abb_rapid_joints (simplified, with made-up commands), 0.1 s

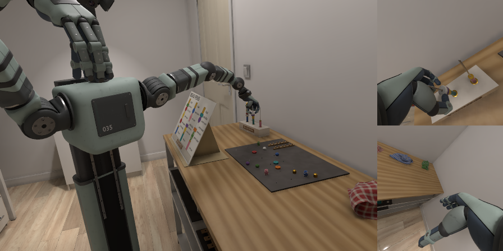R joints 158 27 53 77 75 -32 -44, 516 -220 467, 0 0 -100, 100 0 0, 81, tips 13 -10 103, 18 89 104, 3 90 105, -11 90 102. L joints 150 74 -94 40 -46 -21 31, 141 831 109, 8 -15 -99, -25 -96 12, 15, tips 14 -20 91, 14 -59 92, 6 -36 58, -8 -34 51. Torso joints 730. Base. Camera 886 -377 482, -70 65 -28, 70 71 -9
T_ROB_R: MoveAbsJ [158.2,26.7,53.0,77.5,75.0,-31.6,-44.0], v10, fine, tool0;
T_ROB_R: g_MoveTo 80.6;
T_ROB_R: Set_thumb [12.5,-10.3,103.3];
T_ROB_R: Set_index [17.8,89.0,104.3];
T_ROB_R: Set_middle [3.3,89.6,105.3];
T_ROB_R: Set_ring [-10.6,89.9,102.2];
T_ROB_L: MoveAbsJ [149.6,73.7,-93.7,40.3,-45.8,-21.0,30.8], v10, fine, tool0;
T_ROB_L: g_MoveTo 15.3;
T_ROB_L: Set_thumb [13.8,-19.6,90.8];
T_ROB_L: Set_index [14.0,-58.5,91.9];
T_ROB_L: Set_middle [5.6,-36.5,58.4];
T_ROB_L: Set_ring [-8.2,-34.5,51.3];
Set_torso [730.2];
Set_base [0.0,0.0,0.0];

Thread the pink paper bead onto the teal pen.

T_ROB_L: MoveAbsJ [149.9,73.9,-93.9,39.9,-45.9,-21.2,30.9], v20, fine, tool0;
T_ROB_L: g_MoveTo 15.5;
T_ROB_L: Set_thumb [13.6,-19.7,90.8];
T_ROB_L: Set_index [13.9,-58.8,91.8];
T_ROB_L: Set_middle [5.6,-36.4,62.4];
T_ROB_L: Set_ring [-8.2,-34.0,54.5];
